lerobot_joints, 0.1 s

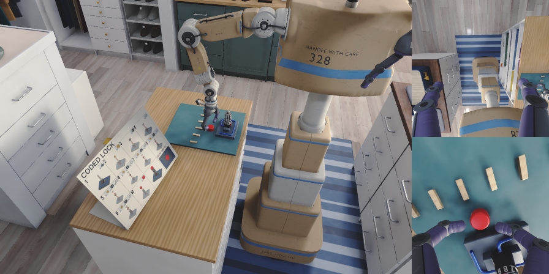R joints 9 82 -100 106 0 -24 -66, 26 -485 35, 0 0 -100, -92 39 0, 45, tips 0 -31 130, 0 31 131. L joints 155 -14 -146 65 -43 85 -97, 396 82 616, 1 0 -100, 0 -100 0, 126, tips 0 75 146, 0 -74 147. Torso joints 737. Base. Camera 1119 -258 1062, -69 -16 -70, -22 98 -1
{"right_j1.pos": 9.4, "right_j2.pos": 82.0, "right_j3.pos": -99.6, "right_j4.pos": 105.8, "right_j5.pos": 0.2, "right_j6.pos": -23.8, "right_j7.pos": -65.5, "right_grip.pos": 36, "right_thumb_x.pos": 0.0, "right_thumb_y.pos": -31.2, "right_thumb_z.pos": 129.7, "right_index_x.pos": 0.0, "right_index_y.pos": 30.6, "right_index_z.pos": 130.6, "left_j1.pos": 155.1, "left_j2.pos": -13.9, "left_j3.pos": -146.0, "left_j4.pos": 64.9, "left_j5.pos": -43.3, "left_j6.pos": 84.8, "left_j7.pos": -97.1, "left_grip.pos": 100, "left_thumb_x.pos": 0.0, "left_thumb_y.pos": 74.5, "left_thumb_z.pos": 146.0, "left_index_x.pos": 0.0, "left_index_y.pos": -74.1, "left_index_z.pos": 146.5, "t1.pos": 736.9, "forward.pos": 0.0, "left.pos": 0.0, "turn_left.pos": 0.0}

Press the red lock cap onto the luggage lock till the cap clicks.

{"right_j1.pos": 8.9, "right_j2.pos": 79.4, "right_j3.pos": -99.6, "right_j4.pos": 102.5, "right_j5.pos": 0.6, "right_j6.pos": -23.1, "right_j7.pos": -65.2, "right_grip.pos": 36, "right_thumb_x.pos": 0.0, "right_thumb_y.pos": -31.5, "right_thumb_z.pos": 129.7, "right_index_x.pos": 0.0, "right_index_y.pos": 30.9, "right_index_z.pos": 130.5, "left_j1.pos": 155.1, "left_j2.pos": -13.9, "left_j3.pos": -146.0, "left_j4.pos": 64.9, "left_j5.pos": -43.3, "left_j6.pos": 84.8, "left_j7.pos": -97.1, "left_grip.pos": 100, "left_thumb_x.pos": 0.0, "left_thumb_y.pos": 74.5, "left_thumb_z.pos": 146.0, "left_index_x.pos": 0.0, "left_index_y.pos": -74.1, "left_index_z.pos": 146.5, "t1.pos": 736.9, "forward.pos": 0.0, "left.pos": 0.0, "turn_left.pos": 0.0}
